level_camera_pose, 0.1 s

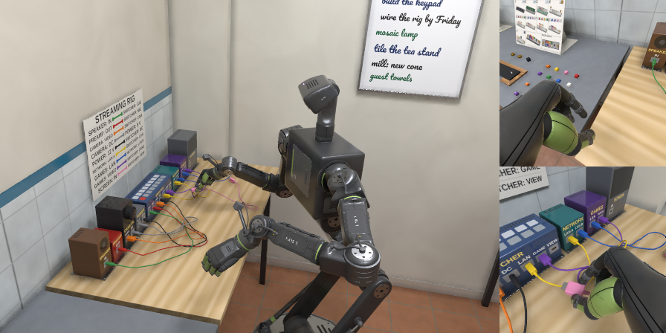R -207 934 1778, -57 81 -15, -23 2 97, 7, tips 16 32 124, 15 63 126, 7 45 62, -10 43 56, -22 42 51. L -86 845 1098, -29 87 39, 81 1 58, 10, tips 15 -29 124, 15 -65 126, 6 -43 74, -10 -40 66, -21 -39 59. Base. Camera 1826, 2 42 91, 100 -4 0
R448733694443581485477502597007t500500500i500500500m500500500r500500500l500500500 L479711524471587539581501558010t500500500i500500500m500500500r500500500l500500500 B500500500

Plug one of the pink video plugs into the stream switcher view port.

R445734699442581495493501600000t501513496i502486496r500500499 Lt499499500m500501499r500500499
